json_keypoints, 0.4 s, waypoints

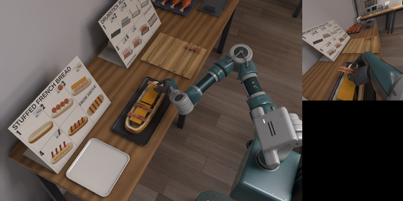R 577 -243 108, 80 1 -60, 1 -100 0, 7, tips 15 32 124, 16 63 125, 7 45 63, -10 43 56, -22 41 51. Base. Camera 227 545 1212, 25 -52 -82, -88 -47 3
{"arm": {"points": [481.1, -243.8, 179.7, 577.0, -229.4, 107.8, 577.3, -256.6, 107.8], "thumb": [15.2, 31.5, 123.9], "index": [16.3, 62.7, 125.3], "middle": [6.7, 44.8, 62.9], "ring": [-10.4, 42.5, 56.0], "little": [-22.1, 41.4, 51.1]}, "base": [0.0, 0.0, 0.000]}

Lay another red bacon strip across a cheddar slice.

{"arm": {"points": [483.9, -194.4, 169.3, 581.5, -183.8, 99.6, 581.7, -203.8, 99.6], "thumb": [15.9, 41.6, 121.0], "index": [17.2, 52.6, 122.2], "middle": [6.6, 45.0, 63.6], "ring": [-10.1, 42.4, 56.4], "little": [-21.7, 41.4, 51.0]}}
